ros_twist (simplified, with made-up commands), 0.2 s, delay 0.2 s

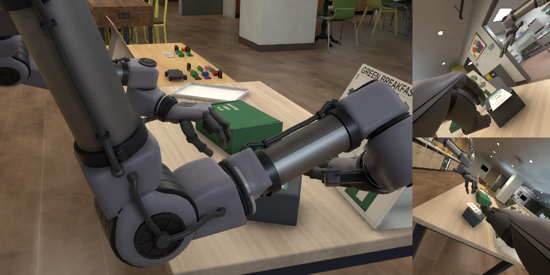R 490 -89 955, 4 22 -97, 31 92 22, 29, tips 56 104 74, 30 143 97, 5 154 102, -20 144 98, -44 120 88. L 468 319 924, 43 -43 -79, -55 57 -61, 28, tips 15 -25 124, 22 -68 126, 5 -69 125, -11 -40 67, -27 -37 59. Base. Camera 21 -637 1345, 38 86 -35, 92 -40 1

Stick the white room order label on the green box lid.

right_twist: {linear: {x: 0.000, y: 0.000, z: 0.000}, angular: {x: 0.00, y: 0.00, z: 0.00}}
right_gripper: {position: 0.029}
right_thumb: {thumb_x: 0.000, thumb_y: 0.000, thumb_z: 0.000}
right_index: {index_x: 0.000, index_y: 0.000, index_z: 0.000}
right_middle: {middle_x: 0.000, middle_y: 0.000, middle_z: 0.000}
right_ring: {ring_x: 0.000, ring_y: 0.000, ring_z: 0.000}
right_little: {little_x: 0.000, little_y: 0.000, little_z: 0.000}
left_twist: {linear: {x: 0.002, y: -0.091, z: -0.072}, angular: {x: -0.41, y: -0.39, z: 0.26}}
left_gripper: {position: 0.029}
left_thumb: {thumb_x: 0.000, thumb_y: 0.000, thumb_z: 0.000}
left_index: {index_x: 0.000, index_y: 0.000, index_z: 0.000}
left_middle: {middle_x: 0.000, middle_y: 0.000, middle_z: 0.000}
left_ring: {ring_x: 0.000, ring_y: 0.000, ring_z: 0.000}
left_little: {little_x: 0.000, little_y: 0.000, little_z: 0.000}
cmd_vel: {linear: {x: 0.000, y: 0.000}, angular: {z: 0.00}}
